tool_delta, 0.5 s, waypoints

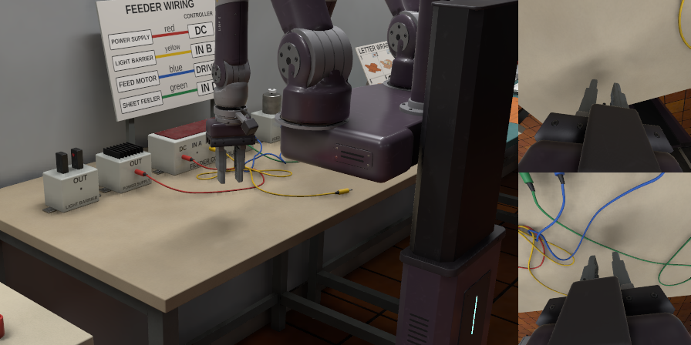R 131 518 1848, -1 100 0, 64 1 77, 28. L -50 512 1437, 0 100 0, 95 0 30, 28. Base. Camera 613, 1 33 94, 100 -2 0

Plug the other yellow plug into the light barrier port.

R432632496499499500500 L539630518500499564500 B500500500
